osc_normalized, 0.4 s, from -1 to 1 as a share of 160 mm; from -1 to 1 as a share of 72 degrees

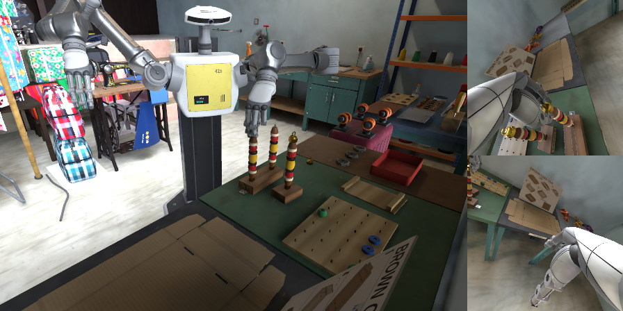R 424 -473 1079, 0 0 -100, 100 0 0, 104, tips 9 -10 133, 25 112 135, 7 113 135, -11 113 131. L 659 -14 1005, 0 2 -100, -78 62 1, 17, tips 16 -35 134, 26 -69 135, 7 -67 135, -11 -46 61. Base. Camera 1363 -344 1305, -84 32 -44, 35 94 1

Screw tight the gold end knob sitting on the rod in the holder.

[0.000, 0.000, 0.000, 0.000, 0.000, 0.000, -1.00, 0.000, 0.000, 0.000, 0.000, 0.000, 0.000, 0.000, 0.000, 0.000, 0.000, 0.000, 0.000, 0.004, 0.006, 0.004, -0.001, 0.002, -0.572, 0.96, 0.000, 0.000, 0.000, 0.000, 0.000, 0.000, 0.000, 0.000, 0.000, 0.000, 0.000, 0.000, 0.000, 0.000, 0.000]
